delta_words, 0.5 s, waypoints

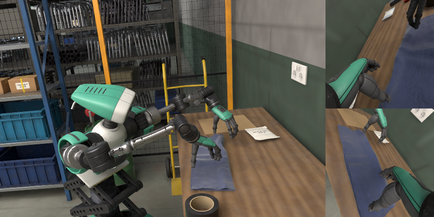R 114 569 1005, 0 100 0, 86 0 52, 92, tips 15 -6 124, 21 100 126, 4 101 125, -13 101 122, -28 100 105. L 247 566 1253, 0 100 1, -68 0 73, 88, tips 15 5 125, 21 -99 126, 4 -98 126, -13 -99 122, -28 -99 105. Camera 642, -3 31 95, 100 10 0

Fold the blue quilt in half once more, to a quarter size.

R left 15 down 4 away 76 tipaway 1 ccw 32t500500500i500500500m500499501r500500500l500500499 L left 20 down 4 near 69 tipnear 1 cw 31 close 1t500499500i500500500m500501500r500500500l500500501
